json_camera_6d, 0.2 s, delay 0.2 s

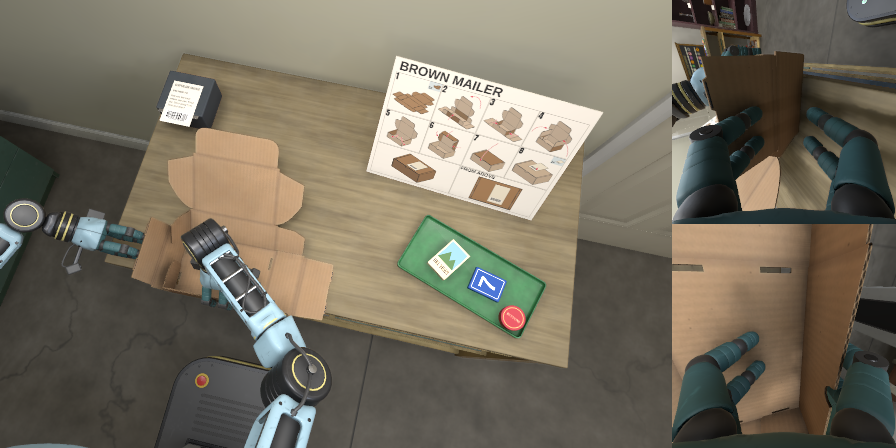R -251 146 993, -4 51 86, -19 84 -51, 58, tips 19 -33 130, 19 41 131, -19 41 131, -19 -30 130. L -429 52 960, 80 31 51, -56 11 82, 45, tips 19 31 131, 19 -30 131, -19 -31 131, -19 31 131. Base. Camera 1840, 0 -27 -96
{"right": {"position": [-0.251, 0.146, 0.993], "rotation": [0.981, 0.185, -0.062, -0.191, 0.838, -0.512], "gripper": 0.058, "thumb": [0.019, -0.033, 0.130], "index": [0.019, 0.041, 0.131], "middle": [-0.019, 0.041, 0.131], "ring": [-0.019, -0.030, 0.130]}, "left": {"position": [-0.429, 0.052, 0.960], "rotation": [-0.197, 0.945, -0.262, -0.562, 0.110, 0.819], "gripper": 0.045, "thumb": [0.019, 0.031, 0.131], "index": [0.019, -0.030, 0.131], "middle": [-0.019, -0.031, 0.131], "ring": [-0.019, 0.031, 0.131]}, "base": [0.000, 0.000, 0.000]}

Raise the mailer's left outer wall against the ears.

{"right": {"position": [-0.250, 0.150, 1.002], "rotation": [0.980, 0.190, -0.057, -0.191, 0.820, -0.540], "gripper": 0.062, "thumb": [0.019, -0.039, 0.131], "index": [0.019, 0.039, 0.131], "middle": [-0.019, 0.038, 0.131], "ring": [-0.019, -0.039, 0.131]}, "left": {"position": [-0.383, 0.061, 0.961], "rotation": [-0.199, 0.942, -0.270, -0.721, 0.046, 0.691], "gripper": 0.047, "thumb": [0.019, 0.031, 0.131], "index": [0.019, -0.032, 0.130], "middle": [-0.019, -0.031, 0.131], "ring": [-0.019, 0.031, 0.131]}, "base": [0.000, 0.000, 0.000]}
